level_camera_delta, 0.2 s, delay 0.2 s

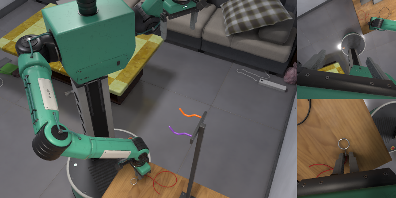R -39 1256 704, 0 100 -1, -62 1 79, 13. L 108 644 932, 0 100 0, -87 0 -49, 110. Camera 1279, 0 73 68, 100 0 0

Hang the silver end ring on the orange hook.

R500511500500500500500 L500500500500500500500
